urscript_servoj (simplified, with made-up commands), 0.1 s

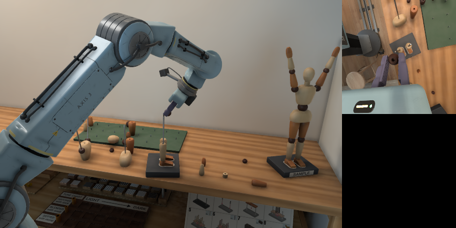R joints 40 41 14 73 -10 102 25, 572 -218 229, 1 57 -82, 100 -2 0, 21. Torso joints 468. Camera -297 -430 541, 91 22 -34, 24 -97 2
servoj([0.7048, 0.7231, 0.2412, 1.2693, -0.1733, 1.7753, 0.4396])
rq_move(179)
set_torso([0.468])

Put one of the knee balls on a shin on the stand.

servoj([0.6961, 0.7163, 0.2506, 1.2847, -0.1623, 1.7526, 0.4622])
rq_move(198)
